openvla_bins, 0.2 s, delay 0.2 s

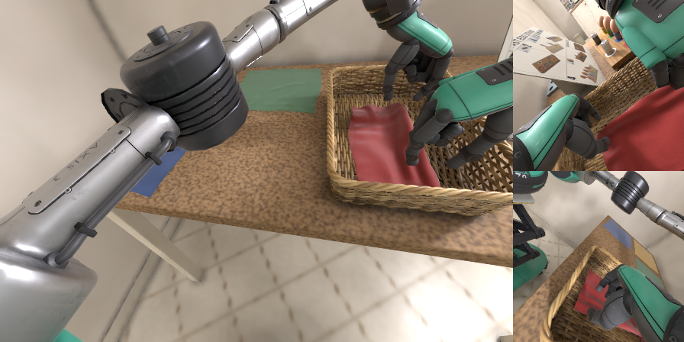R 253 -17 294, 10 67 74, -97 -10 22, 21, tips 15 22 124, 15 72 126, 6 43 74, -10 40 66, -22 40 59. L 288 -149 402, 10 66 75, -97 -9 21, 21, tips 15 -22 124, 15 -72 125, 7 -43 74, -10 -40 66, -21 -39 59. Base. Head 22 28. Camera 1097, -14 -66 -73

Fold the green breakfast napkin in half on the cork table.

108 114 125 128 129 125 56 128 128 128 128 128 128 128 128 128 128 128 128 128 128 128 107 114 126 129 129 127 55 128 128 128 128 128 128 128 128 128 128 128 128 128 128 128 128 128 128 128 128
